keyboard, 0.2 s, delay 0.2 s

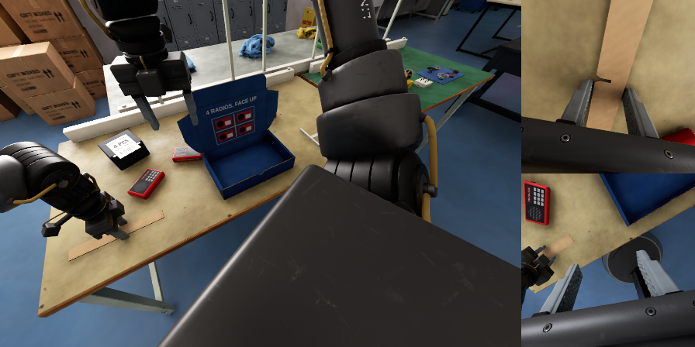R -182 240 339, 0 100 0, 98 0 21, 70. L -411 540 226, 0 100 0, -50 0 86, 41. Base. Head -52 51. Camera 552, 0 78 63, 100 0 0

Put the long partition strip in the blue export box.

R> a12 f9 s15 e1 j2 x5 L> r19 x9
